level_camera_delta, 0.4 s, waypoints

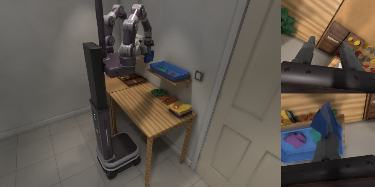R 96 425 1541, 11 99 8, -55 0 83, 4. L -104 494 1747, 0 100 -1, -80 1 59, 57. Base. Camera 951, 1 50 86, 100 -2 0

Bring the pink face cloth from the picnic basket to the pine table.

R590525558504501495502 L499500499 B500500500
